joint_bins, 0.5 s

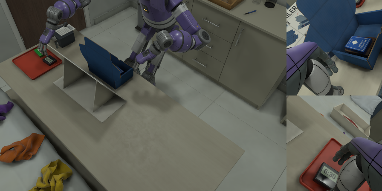R joints 79 30 -40 77 39 -71 19, 662 -194 86, -1 1 -100, 99 14 -1, 72, tips 14 3 124, 21 90 125, 4 90 125, -13 91 121. L joints 19 57 22 122 75 -80 -13, 412 339 137, 0 0 -100, -85 53 0, 32, tips 15 -23 124, 21 -70 125, 4 -71 125, -13 -71 122. Torso joints 417. Base. Camera 1145 1026 1121, -47 -43 -77, -70 71 3

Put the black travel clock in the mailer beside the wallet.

135 118 127 101 124 140 121 190 128 128 128 128 128 128 128 128 128 128 128 128 128 128 128 128 128 128 128 86 128 128 128 128 128 128 128 128 128 128 128 128 128 128 128 128
